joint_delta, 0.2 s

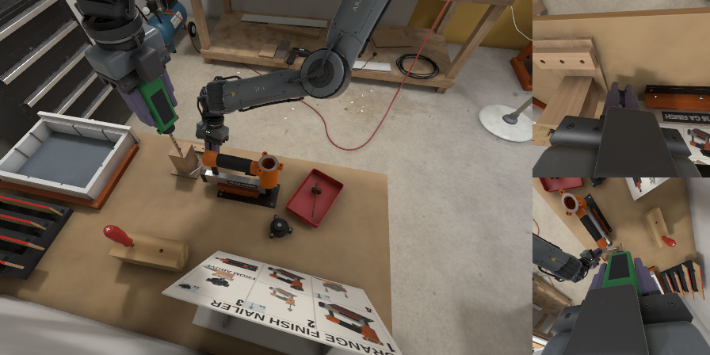R joints 119 29 -116 115 -69 18 104, 432 -128 1238, 0 0 -100, 94 -34 0, 46. L joints 36 -10 -106 69 -37 -65 -50, 255 -170 848, 37 -9 -92, 23 97 0, 12. Torso joints 627. Base. Camera 717 141 1544, -51 -13 -85, -22 98 -2

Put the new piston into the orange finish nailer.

R501500500500499501500490 L498500505505493492502488 B500500500
